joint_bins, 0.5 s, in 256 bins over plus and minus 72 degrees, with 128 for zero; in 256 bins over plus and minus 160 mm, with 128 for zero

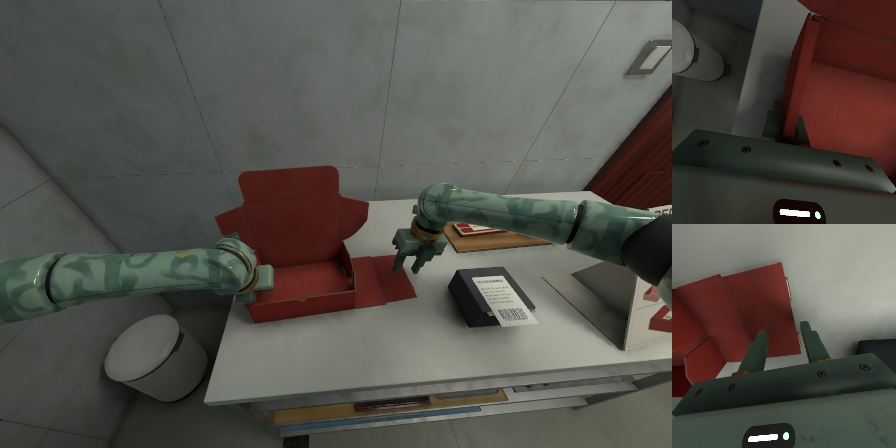R joints 92 43 -97 90 116 -86 67, 530 -218 837, -3 14 -99, 6 -99 -15, 45. L joints 88 40 -101 113 76 -89 112, 508 164 822, 39 4 -92, 7 -100 -1, 9. Torso joints 272. Base. Head -4 41. Camera 175 -7 1316, 75 -6 -66, -8 -100 0

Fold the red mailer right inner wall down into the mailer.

124 124 128 125 123 132 128 104 128 128 128 128 128 128 128 18 128 128 128 128 128 128
